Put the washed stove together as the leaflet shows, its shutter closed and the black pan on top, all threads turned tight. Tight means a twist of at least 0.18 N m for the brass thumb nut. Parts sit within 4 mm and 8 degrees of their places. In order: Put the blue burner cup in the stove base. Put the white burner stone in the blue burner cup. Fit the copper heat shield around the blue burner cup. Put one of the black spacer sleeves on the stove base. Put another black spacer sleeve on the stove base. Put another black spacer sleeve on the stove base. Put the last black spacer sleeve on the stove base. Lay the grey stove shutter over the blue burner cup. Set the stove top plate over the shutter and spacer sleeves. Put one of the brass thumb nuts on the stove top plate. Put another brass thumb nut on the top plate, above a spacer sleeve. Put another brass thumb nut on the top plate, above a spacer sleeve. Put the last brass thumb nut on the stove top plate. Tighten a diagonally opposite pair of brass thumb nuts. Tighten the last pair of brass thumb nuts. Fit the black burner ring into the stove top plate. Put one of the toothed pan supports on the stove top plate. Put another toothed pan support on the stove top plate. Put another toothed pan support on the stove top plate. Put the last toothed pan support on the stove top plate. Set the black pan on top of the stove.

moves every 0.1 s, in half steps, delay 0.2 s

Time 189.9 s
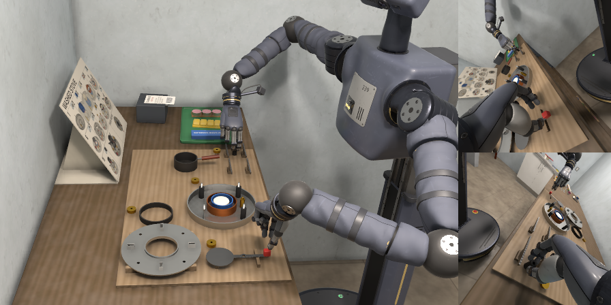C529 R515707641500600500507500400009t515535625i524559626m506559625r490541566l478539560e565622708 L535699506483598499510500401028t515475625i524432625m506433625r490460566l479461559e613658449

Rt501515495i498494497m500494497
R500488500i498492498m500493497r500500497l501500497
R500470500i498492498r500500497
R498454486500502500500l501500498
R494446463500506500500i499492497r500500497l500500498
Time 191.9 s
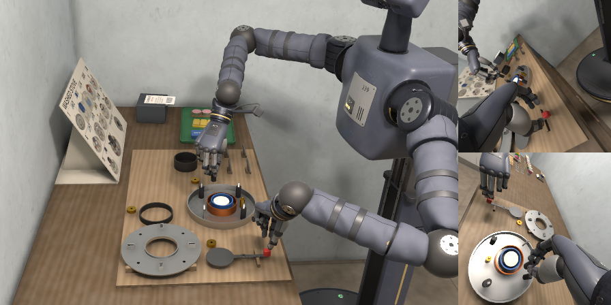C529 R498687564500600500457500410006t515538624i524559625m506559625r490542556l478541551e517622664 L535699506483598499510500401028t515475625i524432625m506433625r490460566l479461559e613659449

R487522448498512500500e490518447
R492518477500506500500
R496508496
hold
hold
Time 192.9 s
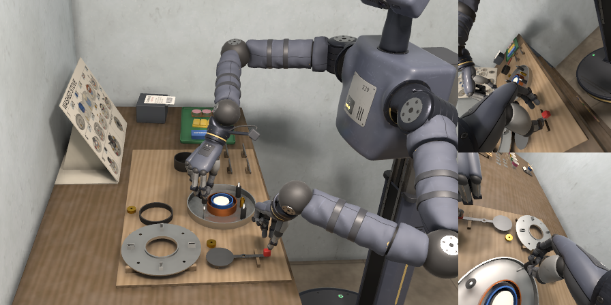C529 R493692544499600498444497417006t515538624i524559625m506559625r490542556l478541551e511627645 L535699505483598499510501401028t515475625i524432625m506433625r490460566l479461559e613659449

R500512500
R502518500
R500532500t501512496m499493496r499501500l500501500
R500546500
R500550500
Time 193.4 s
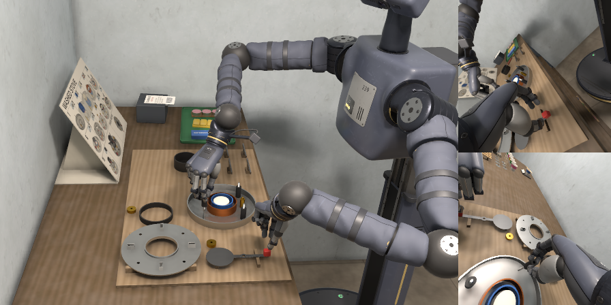C529 R493695545497600495445494417006t515538624i524559625m506559625r490542556l478541551e512630647 L535699505483598499510501401028t515475625i524432625m506433625r490460566l479461559e613659449

R500544500e503522492
R500526500
hold
R502502502
R500502502
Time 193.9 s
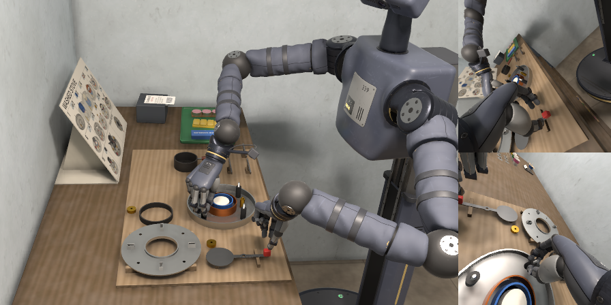C529 R493706544497600495445494417006t516538624i524559625m506558624r490543556l478542551e513637645 L535699505483598499510501401028t515475625i524432625m506433625r490460566l479461559e613659449

Rt500509497i499495498m500495498 L500500500500500502500
Rt500503499i500498499m500498499 L502504500497500512500
R500498500t500499500i500501500m500501500 L504508500495500526500
Rt500498500i500502500m500502500 L508512501496500540500
R500496500t500497500i500503500m500503500 L508516501497498550500
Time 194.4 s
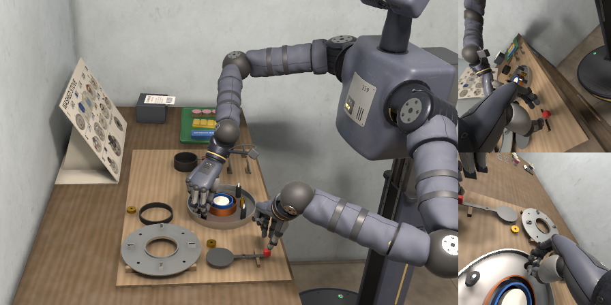C529 R493706545497600494445494417007t516537624i524559625m505559624r490543556l478542551e513637645 L535699505479598498510500401028t515475625i524432625m506433625r490460566l479461559e615658449

R502480500t500496500i500504500m500504500 L508522501494500554500
R501460506t500495500i500504500m500504500r500499502l501499502 L508528501495500548500t500494500i500504500m500504500
R497444526500498500500t500488500i499509500m500511501r501497504l500499503 L504534500497500530500t500493500i500505500m500505500
R494434552502496500500m501508501r500498506l501498505 L502536500t500494500i500505500m500505500
R496446580502494498500r500499504l500500503e516446578 L500524502t500494500i500505500m500505500
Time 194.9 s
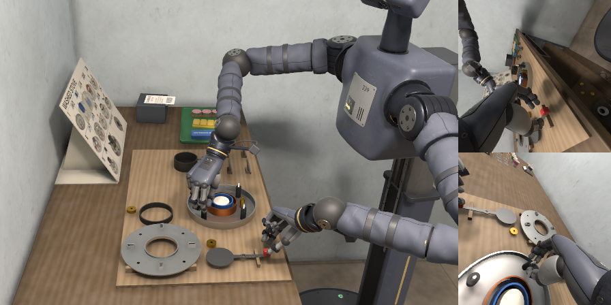C529 R494702545497600495444494417017t516532624i524564625m506564624r490543556l478542552e512634646 L536704505440580494511500401025t515473625i524433625m506433625r490460566l479461559e633652446

R495464600502492498500l501499505 Lt500494500i500505500m500505500
R496478612504490498500t499499500r500500502l501498503 Lt500494500i500505500m500505500
R496488614504490496500r500500502l501499503 Lt500497499i500501500m500501500
R494496612502492496500r500500502 Lt501489496i499504498m500504497r500500499l500500499
R494500612504492498500r500500502e556482580 Lt502481493i498508497m500508496r500500497l500500498
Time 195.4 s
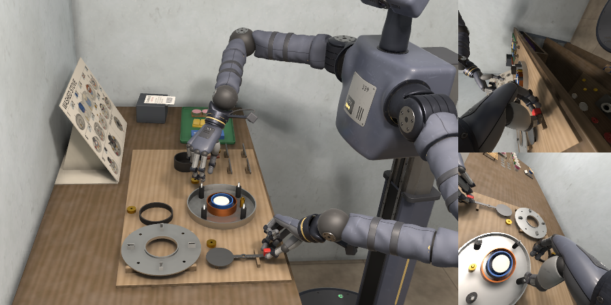C529 R492689568497600497450496414035t515522624i523572625m506571625r490540563l479539558e519623668 L536709505436577493510500401011t515466626i524440626m506440626r490460566l479461559e634653448

R495504608504490498500r500500502 Lt502477491i498511496m499511495l501500497
R496506598502492498500 Lr500500497
R496506578502494498500 Lr500500497l501499497
R496506554502494498500
R497504526 Lr500500497l500500498
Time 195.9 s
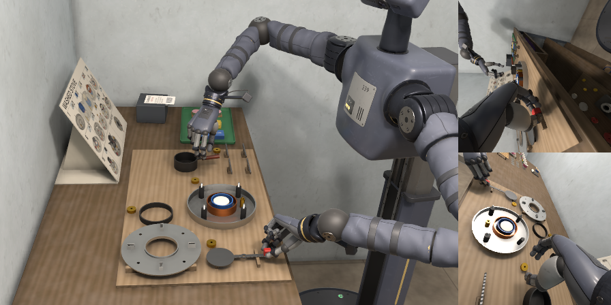C529 R491689598499600499457498410035t515522624i523572625m506571625r490540566l479539560e535619690 L536709505436577493511500401009t515464624i524440625m506440625r490460563l479461557e634654447

R499502506502500500500 Ll500500498
R500500500 Lr500499497l500500498
hold
L500496502r500499498l500499499
L499480510
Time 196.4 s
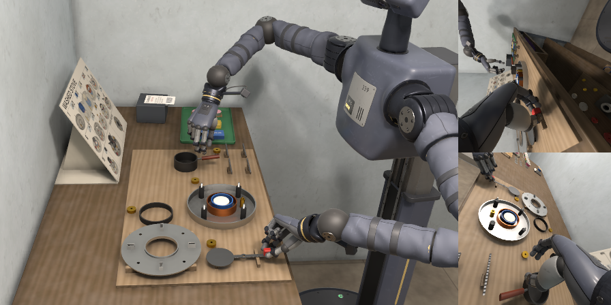C529 R491690606500600500459500409035t515522624i523572625m506571625r490540566l479539560e539620694 L536709505436577493511500401009t515464624i524440625m506440625r490459558l479460553e634654447

L500464522
L501460550r499499499l500499499
L502462579
L500468591500500502500
L498472592
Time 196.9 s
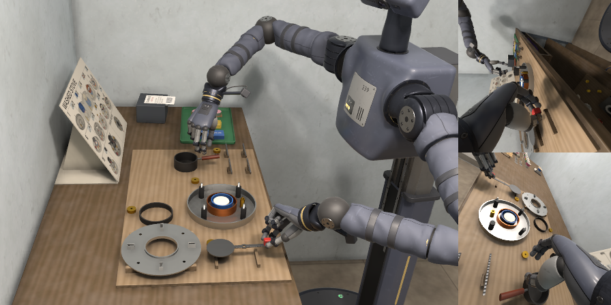C529 R491690605500600500459500409035t515522624i523572625m506571625r490540566l479539560e539620694 L535702511436577493510500401009t515464624i524440625m506440625r490458557l478459552e633656448

L500478595
L500482595500500502500e456586578
L500486597
L502492597
L502502595
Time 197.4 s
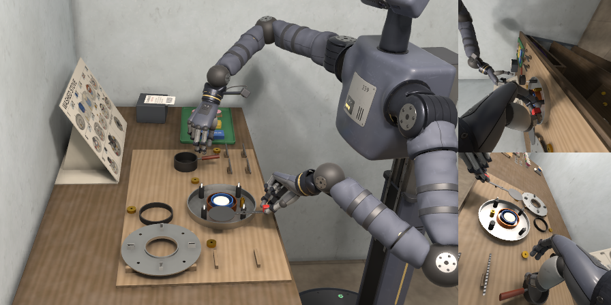C529 R491690605500600500459500409035t515522624i523572625m506571625r490540566l479539560e539620694 L535695537435576493511500401009t515464624i524440625m506440625r490458556l478458551e622679464

L501510589500500502500
L501524564
L502534538
L502524514
L502508502
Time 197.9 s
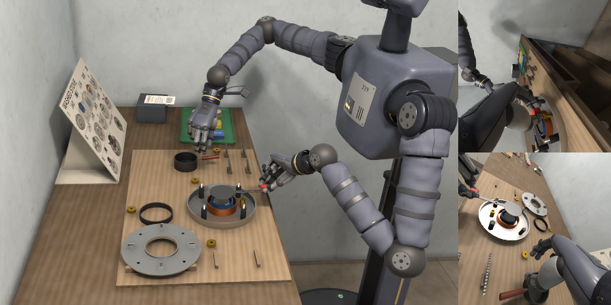C529 R491690606500600500459500409035t515522624i523572625m506571625r490540566l479539560e539620694 L536697561434575492511500401009t515464624i524440625m506440625r490458556l478458551e613693486

hold
hold
L500504496502502500500
L499506492504504500500
L499508492
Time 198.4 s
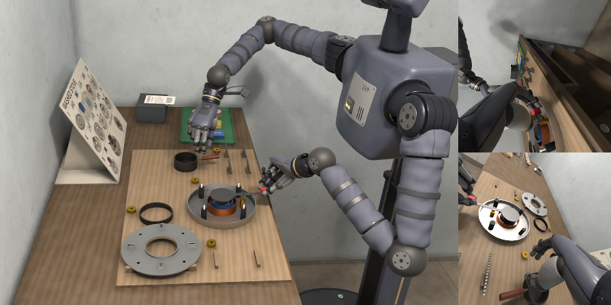C529 R491690606500600500459500409035t515522624i523572625m506571625r490540566l479539560e539620694 L536700563434575493511500401009t515464624i524440625m506440625r490458556l478458551e614694488

L500508496
L502510500
L502510502
L500510502
L500510500
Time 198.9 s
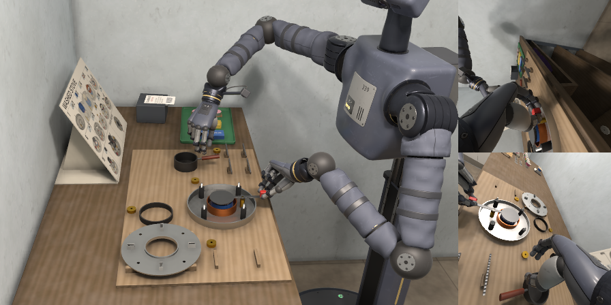C529 R491690606500600500459500409035t515522624i523572625m506571625r490540566l479539560e539620694 L536703562434575495509502400009t515464624i524440625m506440625r490458556l478458551e616693485

hold
hold
hold
Lt501489497i499506498m500506498
L500498500t499500500i500501500m500501500
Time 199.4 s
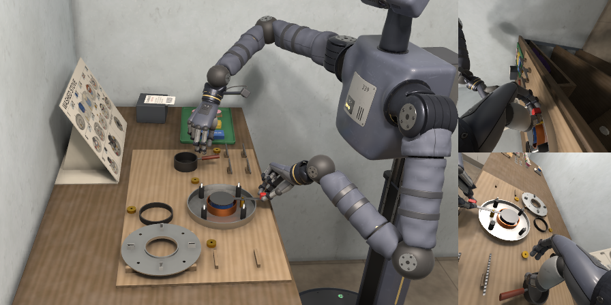C529 R491690606500600500459500409035t515522624i523572625m506571625r490540566l479539560e539620694 L536704562434575495509502400009t515464624i524440625m506440625r490458556l478458551e617693485

Lt500501500i500498500m500498500
L498496500t500502500i500497500m500497500
L498478500t500503500i500496500m500496500e493504505
L496458496502498500500t500499500i500501500m500501500e483504506
L482444478507492495500t500508500i500493500m500493500r500501502l500501501e468498499
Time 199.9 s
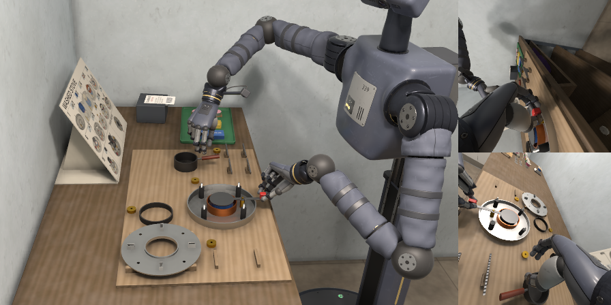C529 R491690606500600500459500409035t515522624i523572625m506571625r490540566l479539560e539620694 L536703562434575495509501400014t514467625i524438625m506438626r490458556l478458551e616693485

L462440456516482486500t501516500i500485500m500485500r500502506l501502505
L441456431522472478500t501523500i499479500m500480500l500501504
L425478414527464473500t500523500i500479500m500479500
L417492407527458471500t500515499r500500502l500500502
L417500407525456471500r500500502e468492499
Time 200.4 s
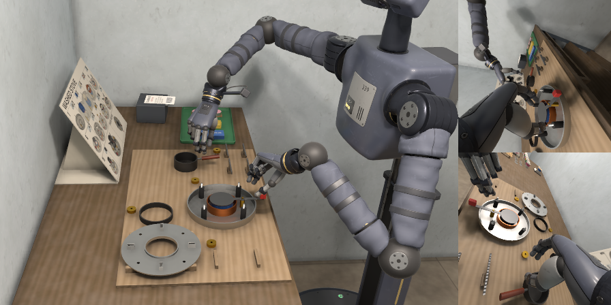C529 R491690606500600500459500409035t515522624i523572625m506571625r490540566l479539560e539620694 L526691550445583496526513404052t515486625i524419626m506419626r490460562l478460555e608691483

L417508407521456470500e463494504
L417514407519454470500r500500502l501500502
L417518407515454471500r500500502
L419520407511454471500r500500502
L423522411509454471500l500500501
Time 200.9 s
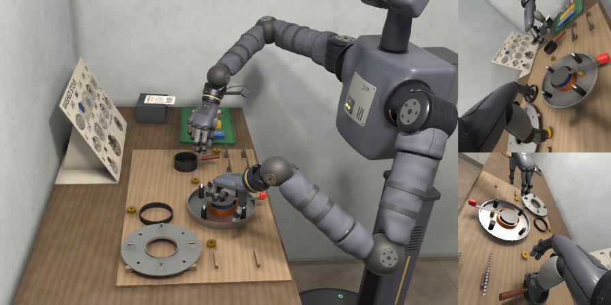C529 R491690606500600500459500409035t515522624i523572625m506571625r490540566l479539560e539620694 L504693524473596499568518429073t515497624i524409626m506409626r490460564l478460558e597688482

L428522418507456475500
L443518434502466480500l500501501
L460512456499476486500
L478506476499486492500
L495502493498496498500
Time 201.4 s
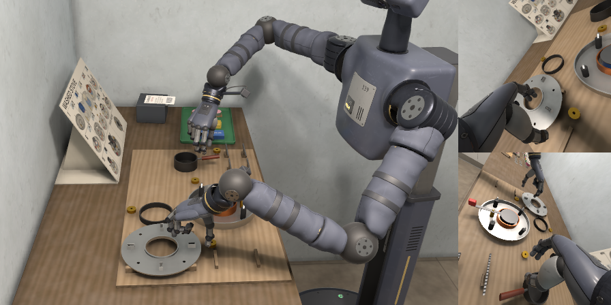C529 R491690606500600500459500409035t515522624i523572625m506571625r490540566l479539560e539620694 L486698503498600501592502460073t515497624i524409626m506409626r490460566l478461559e582681483

hold
hold
L500522500
L498544500t500495500i499503499m501504499
L500548500t500494500i499504499
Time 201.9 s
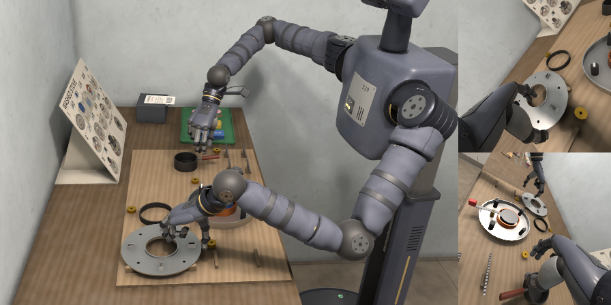C529 R491690606500600500459500409035t515522624i523572625m506571625r490540566l479539560e539620694 L484699501500600500593500464073t515497624i524409626m506409626r490460566l478461560e579680483

L500540500t500494500i500505500m500505500
L500524500t500495500i500506500m500505500
Lt500495500i500506500m500505500
Lt500495500i500501500m500505500
Lt500501500m500505500
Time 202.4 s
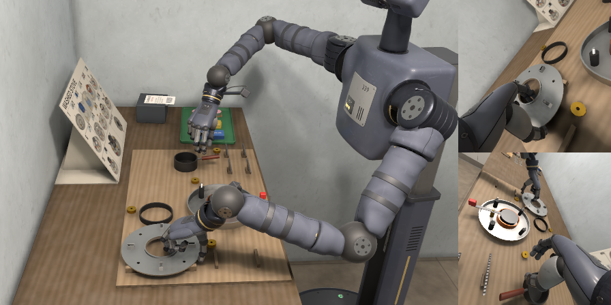C529 R491690606500600500459500409035t515522624i523572625m506571625r490540566l479539560e539620694 L484709501500600500593500464059t515490624i524416625m506416625r490460566l478461560e581682485

Lt501488499i500507500m500505499r500500499l501500499
Lt502475496i499514499m500510497r500500497l501500497
Lt503464492i499518498m499515496
Lr500500497l501499497
L500496500t503464491i499519497m499517496r500500497l501499497
L502478502
L507458509r500500497l500500498
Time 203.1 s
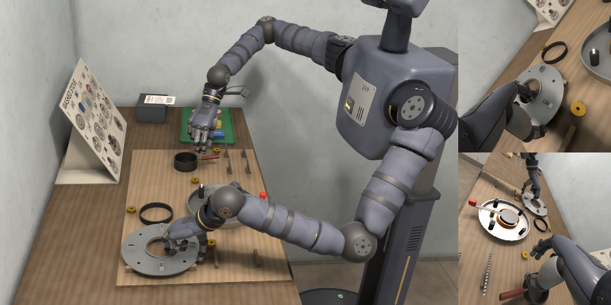C529 R491690606500600500459500409035t515522624i523572625m506571625r490540566l479539560e539620694 L484709501500600500593500464054t515488624i524418625m506419625r490460563l479461556e581682485

L523454533t503467491i499518497m499517496l500500498
L538454554t504466490r500499497l500500498e511514513
L549462568
L551470572t505465490r500499498l500499499
L550480574
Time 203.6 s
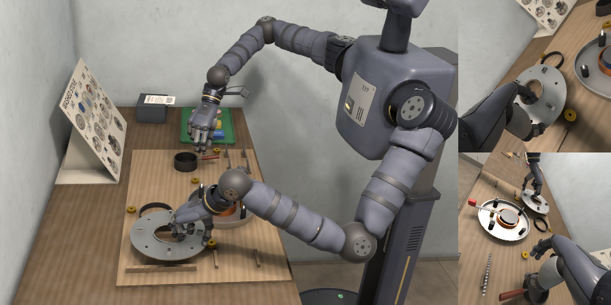C529 R491690605500600500459500409035t515522624i523572625m506571625r490540566l479539560e539620694 L489700508500600500593500464045t514484624i524423625m506423625r490460559l479460553e582683485

L552484576
L552488574r500499499l500499499
L552492574
L552494576
L552496576t505464489r500498499
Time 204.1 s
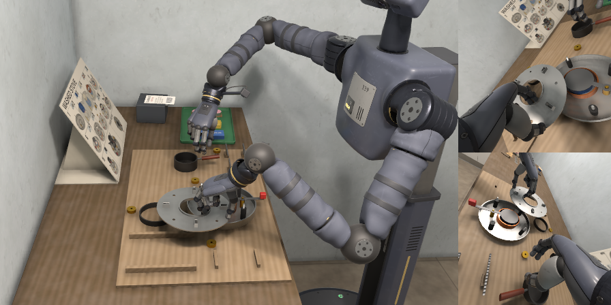C529 R491690606500600500459500409035t515522624i523572625m506571625r490540566l479539560e539620694 L503695528500600500593500464045t514484624i524424625m506423625r490459557l478459551e587689492

L552502574e510510515
L551508570e511508509
L539516552e517510514
L524520535
L510514517
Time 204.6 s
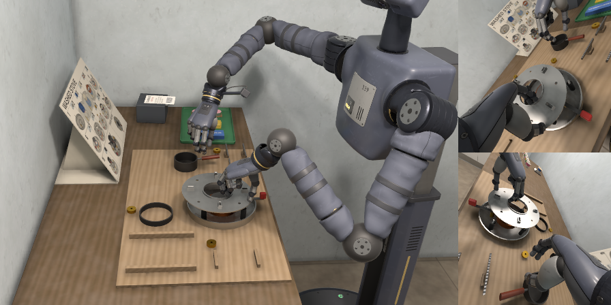C529 R491690606500600500459500409035t515522624i523572625m506571625r490540566l479539560e539620694 L518695549500600500593500464045t515484624i524424625m506423625r490457556l478458551e590693498

R500500500
L500500498
hold
hold
hold
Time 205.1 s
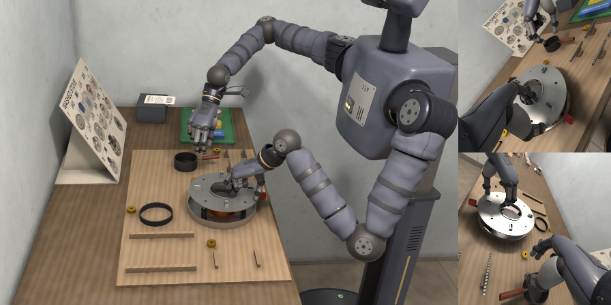C529 R491690606500600500459500409035t515522624i523572625m506571625r490540566l479539560e539620694 L521698553500600500593500464045t515484624i524424625m506423625r490457556l478458551e593694500

L494496499500498496500e486496497
L490496499501496492500e476490495
Le484492496
hold
L502500500e497498492
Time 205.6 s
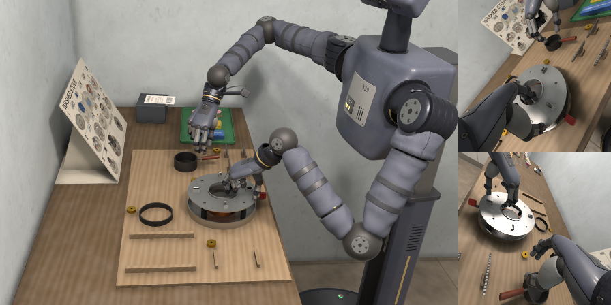C529 R491690606500600500459500409035t515522624i523572625m506571625r490540566l479539560e539620694 L520698553504600500594496466045t515484624i524424625m506423625r490457556l478458551e590693499

L502502500e498494486
L500504500e501496490
L498506500502498500500e502500496
hold
hold
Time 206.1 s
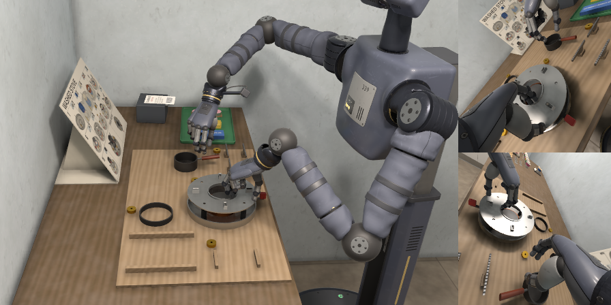C529 R491690606500600500459500409035t515522624i523572625m506571625r490540566l479539560e539620694 L520699553504600501594496466045t515484624i524424625m506423625r490457556l478458551e589692497

hold
R504506519500502500500 L502504498
R510514539500504500500 L502510498
R516522560500506500500 L502512500
R520528577500510500500 L502512502
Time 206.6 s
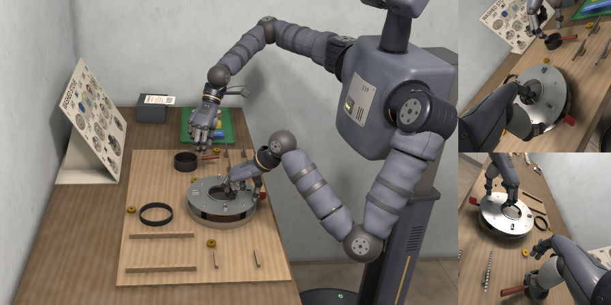C529 R491691608500600500458500409035t515522624i523572625m506571625r490540566l479539560e540620695 L520700553505600501594496466045t515484624i524424625m506423625r490457556l478458551e590692497

R523532587500512500500
R524534591500512500500
R521534589500510500500
R518530580500508500500
R514522562500508500500
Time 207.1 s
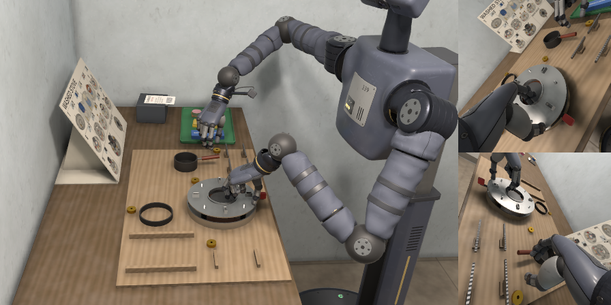C529 R497699631500600500449500414035t515522624i523572625m506571625r490540566l479539560e557622705 L520702553505600501594496466045t515484624i524424625m506423625r490457556l478458551e591693497

R510516541
R506508521502502498500
Lt506464489i498516497m499514496
hold
hold
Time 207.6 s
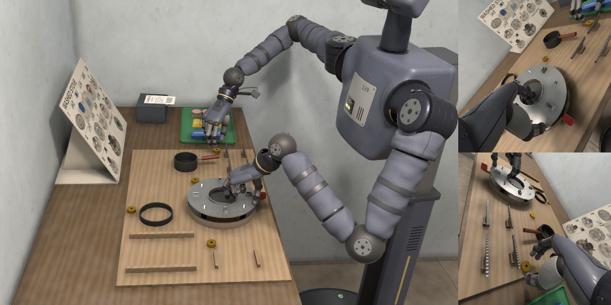C529 R500704643500600500445500417035t515522624i523572625m506571625r490540566l479539560e567621709 L520702553505600501594496466045t515484624i524424625m506423625r490457556l478458551e591693497

hold
R500516498 Lt504473493i499512498m500511497
R500532498t500504500i500496500m500496500 L500498498500500500500t501490499i500504500m500504500
R500538500t500505500m500495500 Lt500501500i500499500m500499500
R500532500t500505500i500496500m500495500 L500498500t500502500i500498500m499498500
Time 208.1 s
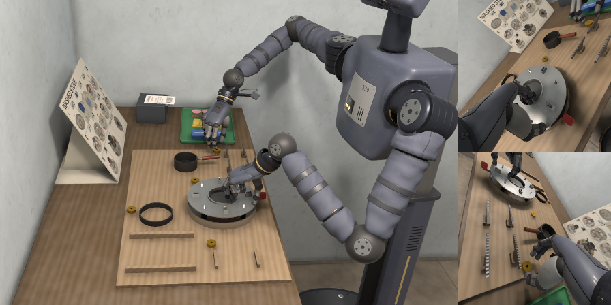C529 R500706643500600500445500416035t515522624i523571625m506571625r490540566l479539560e566621709 L520702553505600501594496466045t515484624i523423625m507423625r490457556l478458551e591693497

R502518500t500504500i500496500m500495500 Lt500503500i500497500m500497500
Rt500504500i500496500m500495500 Lt500504500i500496500m500496500
Rt500504500i500496500m500495500 Lt500512500i500489500m500489500r500502504l500501504
Rt500499500i500496500m500499500 L500498498t500511500i500489500m500489500l500501503
Rt500501500i501500500m500499500 L501482492t500507500i500493500m500493500r500502507l501502506
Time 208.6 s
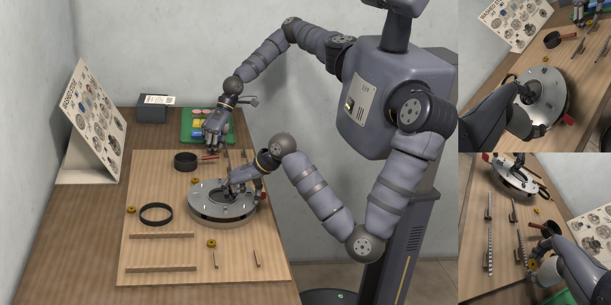C529 R500712643500600500445500417021t515528624i523565625m506564626r490540566l479539560e564623708 L520702553505600501594496466055t515488624i523419625m507418625r490457556l478458551e591693497

Rt501508498i500498499m500496498r500500499l500500499 L504464480500502502500t500493500i500505500m500506500r500501507l501502506
Rt501515496i499496498m499494497r500500497l500500497 L509456453500506502500t500487500i500512500m500512500
Rt502518495i498492498m499491497 L514452423500510502500t500488500i500511500m500512500
R500500498r500500497l501500497 L519454401500512502500t500489500i500512500m500511500
Rm500492497r500500497 L521458394500512502500t500499500i500501500m500501500
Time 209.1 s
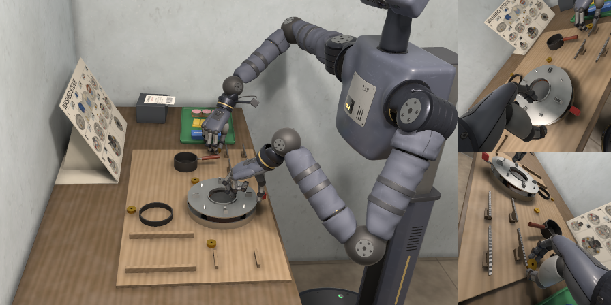C529 R500712643500600500445500417018t515530624i524564625m506562625r490540564l479539558e564623708 L522694546503600501593497463053t515487625i523419626m506419625r490459565l479461559e590691493

Rt501516495l501501498 L524460392500512502500t501493499i500504499m500503499r500500499l500499499
Ri499492497r500500497l500500498 L521460394500512502500t500497500i500503500m500503500r500500501l500499500
L521464398500512502500t500501500i500501500m500501500e543466440
Rr500501497l500500498 L518468405500510500500t500495499i500503500m500503500r500500499l501500500e541470452
L514476425500508500500t499500500i501500500m500499500r500501500e532474463
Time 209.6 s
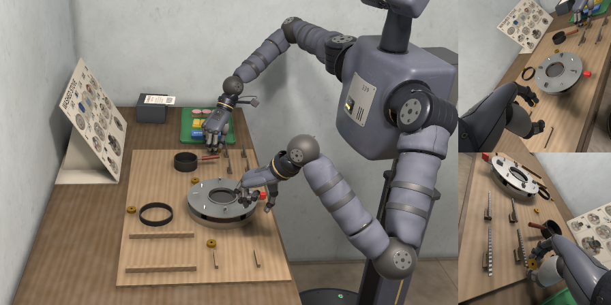C529 R500712643500600500445500417017t515530624i523563625m506561625r490540560l479540554e563623708 L527682516500600500588500452037t515479624i523427625m506427625r490459566l478461559e600682472

L510484447500506500500t500494499i500503499m500503499r500500499
Rr500501499l500501498 L505492472t500501500i500499500m500499500r500500501l500500501
Lt501496500i500502500m500502500r499500500l499500500
L500500502498500500500t500502501i500500501m500500501
Rr499501499l500501499
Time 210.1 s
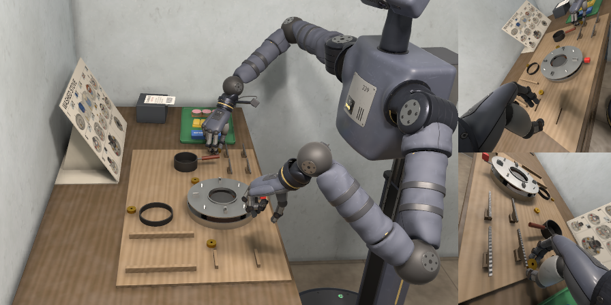C529 R500712643500600500445500417017t515530624i523563625m506561625r490541557l478541552e563623708 L530677501500600501585500447033t515476624i524428625m506428625r490460566l479461559e608676463

R500496500 Li500499500l501500500
R500478498
R501456494 Lt500501500
R507434475500496500500
R513424451500492500500
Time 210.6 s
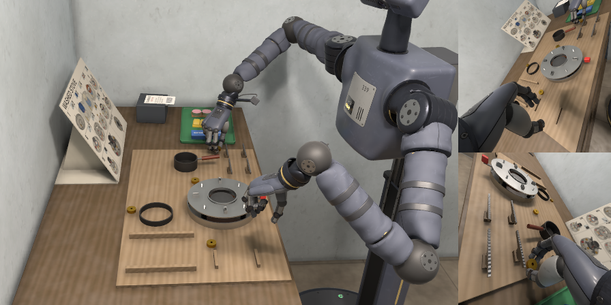C529 R500709643500600500445500417017t515530624i523563625m506561625r490542556l478542550e564622708 L530677501500600500585500448034t515478625i524428625m506428625r490460566l479461559e608676463

R520432426500488500500
R524448406500484500500 L500500498
R525464394500482500500e438494475 Le500498500
R528478390500482500500
R528488390500482500500
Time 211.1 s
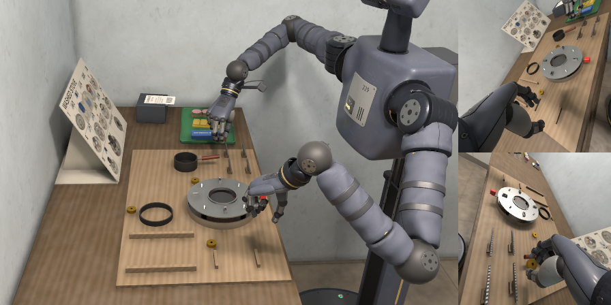C529 R505691624500600500454500411017t515530624i523563625m506561625r490542556l478542550e563621707 L530677501500600500585500448035t515478625i524428625m506428625r490460566l479461559e608676463

R530498389500482498500
R530504389500482498500
R528508388498482500500t500516495r500501500e412502424
R527516396498484500500
R524522408498484500500
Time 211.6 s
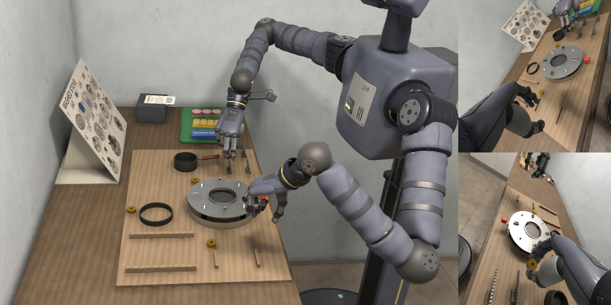C529 R513690593501600501470501404017t515530624i523563625m506561625r490542556l478542550e539621693 L530677501500600500585500448035t515478625i524428625m506428625r490460566l479461559e608676463

R517526435500488500500
R510526463500494502500
R505516487
R502504498498500500500
hold
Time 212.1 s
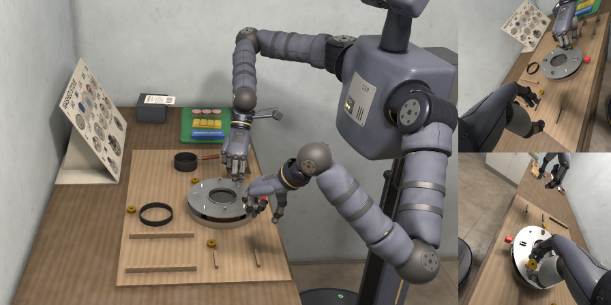C529 R517697574500600501481501402017t514530624i523563625m506562625r490543556l478542550e523625675 L530677501500600500585500448035t515478625i524428625m506428625r490460566l479461559e608676463

hold
R500502500500500504500
R498504500497500506500
R500506500
R502508502
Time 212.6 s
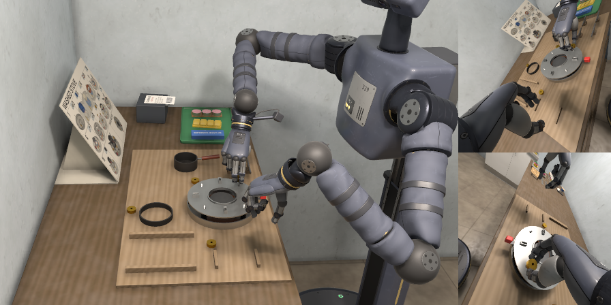C529 R517697574499600500481500402017t514530624i523563625m506562625r490543556l478542550e523626675 L530677501500600500585500448035t515478625i524428625m506428625r490460566l479461559e608676463

R500510500
R500510500
R500510500
R500510500
hold
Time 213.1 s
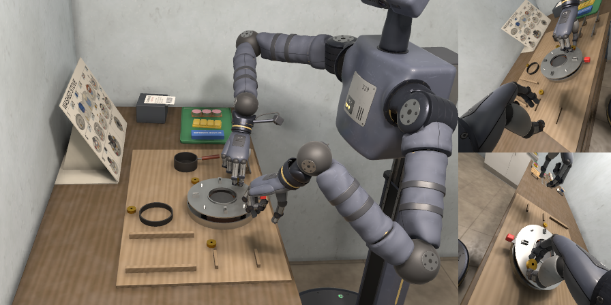C529 R517699574498600499481499402017t514530624i523563625m506562625r490543556l478542550e523628675 L530677501500600500585500448035t515478625i524428625m506428625r490460566l479461559e608676463

hold
Rt501512497i499494499m500494498
R500500500t500504499i500498499m500498499
Rt500499500i500501500m500501500
R500496500t500498500i500502500m500502500
R496480500t500497500i500503500m500503500
R488464497500502500500t500501500i500500499m500499500
R457466485500512500500t500496500i500504500m500506500r500499501l500499501e488474485
